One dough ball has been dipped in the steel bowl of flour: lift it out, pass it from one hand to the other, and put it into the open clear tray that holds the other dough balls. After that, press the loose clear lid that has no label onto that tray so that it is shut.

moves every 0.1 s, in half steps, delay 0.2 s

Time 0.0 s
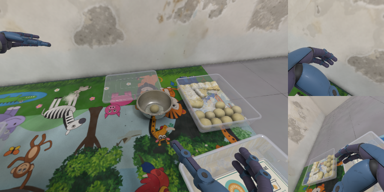C542 R525564279497523597596527496116t515473639i523611642m506611642r489611637e590481184 L389549389561540568575496434116t515527639i523389642m506389642r489389637e322556231

hold
R498506499e483510458 L499512497
R498524496498500499500e453530394 L500534496498500499500e501528494
R500540493e423550351 L500550496e500548496
R502540497e400558342 L500544500e501556503
R501526503e387554353 L500524504e500548507
R499508506e381544370 L498500508e501526510
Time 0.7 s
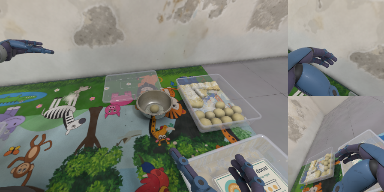C542 R524571278497524597596527496116t515473639i523611642m506611642r489612637e580488166 L390557388561541568575495434116t515527639i523389642m506389642r489389637e323561230

R499496506502500501500e413524415 L498488508502500501500e500504507
Re459506462
hold
hold
hold
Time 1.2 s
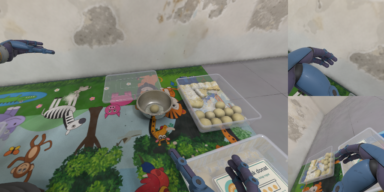C542 R524573279497523597596527496116t515473639i523611642m506611642r489612637e557497141 L389557389561540568575496434116t515527639i523389642m506389642r489389637e323567232

Re481502484
Re457508466
Re439512453
Re436514456 L500504500
R500498500e436512458
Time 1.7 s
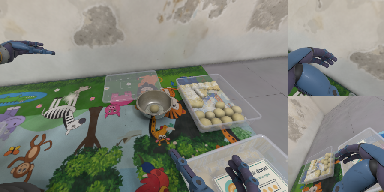C542 R524573279497523597596527496116t515473639i523611642m506611642r489612637e553498137 L389557389561540568575496434116t515527639i523389642m506389642r489389637e323567231

Re433512461
Re429514463
Re430514466
Re429514468
Re427514471
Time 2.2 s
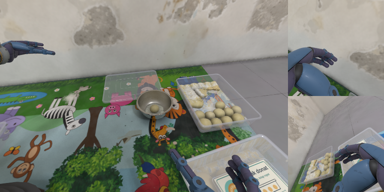C542 R524573279497523597596527496116t515473639i523611642m506611642r489612637e535502127 L389557389561540568575496434116t515527639i523389642m506389642r489389637e323567231

R500500504502496501500t500503501i500497500m500497500r500497500e453508482 L504502500500502500500t500497501i500503500m500503500r500503500
R501502510501490505500t500506502i500493500m500493500r500493500 L515508497500504504500t500494502i500507500m500507500r500507500
R499504518503482511500t500509502i500490500m500490500r500490500 L530516497498508508500t500491502i500510500m500510500r500510500
R498504527504476516500t500510501i500490500m500489500r500489500 L543520497498512511500t500490501i500510500m500511500r500511500
R499504534505470519500t500509503i500490500m500489500r500490500 L549524499497516512500t500491503i500510500m500511500r500510500e488494521
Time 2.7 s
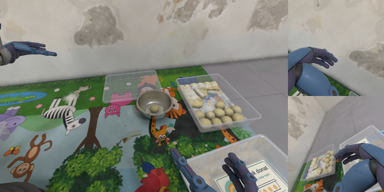C542 R524574281491522597595530502113t515478640i523605642m506606642r490606637e523505122 L392559389562542567574498433113t515522640i523394642m506394642r490394637e323567232

R499506537505468519500t500508502i500490500m500490500r500490500 L553528496497516512500t500492501i500510500m500511500r500510500e486492524
R498504538506466517500t500511500i500489500m500490500r500490500 L552524498497516512500t500489500i500511500m500510500r500510500e490492524
R498502538504466516500t500512500i500489500m500489500r500489500 L553524496497516512500t500488500i500511500m500510500r500511500e496494523
R496504539500466516500t500511504i500494500m500498500r500496500 L553524496497516512500t500495499i500505500m500505500r500505500e497494526
R496504542498466515500t499492501i500499500m500499500 L553524496497516512500t500496500i500505500m500505500r500505500e498494527
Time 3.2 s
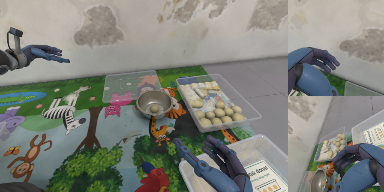C542 R522575290461512591584544530079t515494643i523588642m506589642r490589637e541501130 L406565387565550557564505423079t515506642i523412642m506412642r490411637e321566237

R496504542496464514500t500494497i500499500m500498500r500498500 L553524496497514512500t500496498m500504500r500504500e500492528
R495504544495464513500t500499496 L553524496499514513500t500493499i500503500m500503500r500503500e501492531
R497504545491466511500t500508499 L553524496499516513500t500498501i500505500m500503500
R496504546490466508500t500514503i499491499m500496499 L553526496497516512500t500487503i499511499m500505499
R494500550488464505500t501536505i499478496m500488498 L552524498497516512500t500497501i500501500m500501500
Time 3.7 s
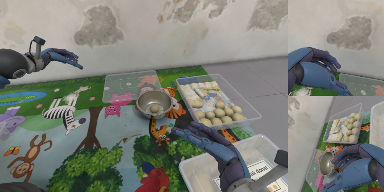C542 R520576300433506574564556553075t515493642i523583642m506584642r490584637e546507138 L421572385565559548552511415066t515499643i523419642m506419642r490418637e322564245

R494502550485464503500t500497499i500502500m500501500 L553526496497516512500t500502499i500496500m500498500
R497502554481466501500t500491497m500504501e610468606 L552524498497514512500e506488538
R496504555479468497500t500485496i501512502m500505501r500499500e608458616 L554524495497514512500e507488539
R495502557477472489500t500496498i500504500m500502500r499500500e603452625 L553522496497516512500e512488539
R495502560474474485500i500501500r500501500e578464617 L554524495496516514500e516488537
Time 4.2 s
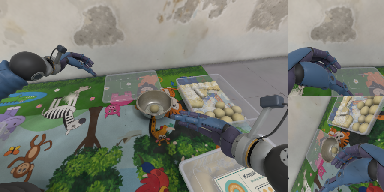C542 R518577312413511548542567562065t515501643i523581642m506582642r490584637e567507159 L435579384563568538538515409064t515498643i523420642m506419642r490418637e325562253

R496500562473480482500r500501500e562472612 L552524498496516514500
R496500562474484478500e559464618 L553524496497516512500
R497500561474490473500e550464613 L555524497497516512500
R497498561476498470500 L556524496497514512500
R498498559477504468500 L553524496497514512500
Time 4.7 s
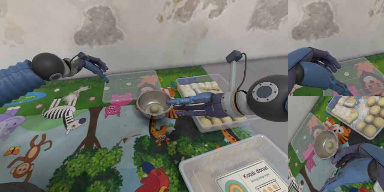C542 R517579327409533524541574553067t515501643i523583642m506583642r489584637e588497191 L449587381559576527522517404064t515498643i523419642m506419642r490418637e329559264

R499498557480510467500 L554524495497516512500
R498496555483516469500 L554522499499516513500e527482541
R498494552485520470500 L556524496497516512500e531480541
R497494549488522470500 L556524496497516512500e534480541
R498494547491524472500 L553524496497514512500e538482538
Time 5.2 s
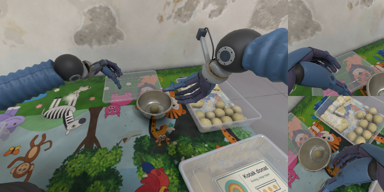C542 R518580342424561522565568534067t515501643i523583642m506583642r489584637e593498213 L464593380552583518506517402064t515498643i523419642m506419642r490418637e337555273

R497494545494528475500 L553524496497514512500e542482536
R496492542495530476500 L555524497497516512500e544480535
R497492540497530477500 L556522496499516513500e546478536
R497496537498532480500 L556526496499514513500e546474541
R497494537499534481500 L556524496497514512500e540458558
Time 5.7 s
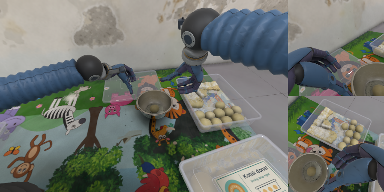C542 R519579355448579533585552510067t515501643i523583642m506583642r489584637e587510227 L479601378544589509490515402064t515498643i523419642m506419642r490418637e348550283

R496492535500534484500 L558522497497516512500e537442572
R497492533502534485500 L555522497496516514500e541432577
R495494532504536486500 L554526495496516514500e551434567
R496494527504532489500 L549522496497514512500e554452543
R497496521502524492500 L538516499498510508500e546474520
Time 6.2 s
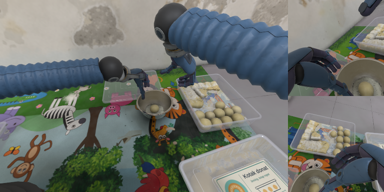C542 R520578365473585546591538482067t515501643i523583642m506583642r489584637e576524239 L493608376533594503475511404064t515498643i523419642m506419642r490418637e359538298

R499498513500516496500 L524510498500506504500e531488506
R498496508501508498500 Le514494504
R499498502
hold
hold
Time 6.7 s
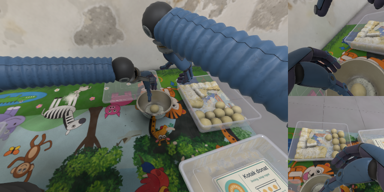C542 R520577369485585551588534468067t515501643i523583642m506583642r489584637e568532246 L500611375528596500468510406064t515499643i523419642m506419642r490418637e369531304

L501516498
L504536498
L505556496497500501500
L505568496
L506570494e541512478
